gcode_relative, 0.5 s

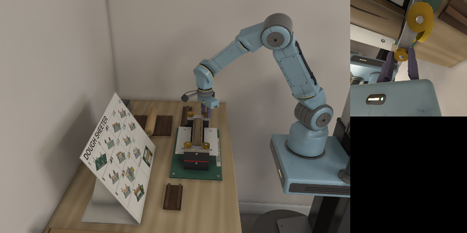R 503 -57 124, 0 0 -100, 58 -81 0, 29. Base. Camera 521 1126 783, 8 -86 -50, -100 -9 -1

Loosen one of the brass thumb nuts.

G91 G1 X4.7 Y12.8 Z0.2 A0.3 B-0.3 C61.0 S19.0
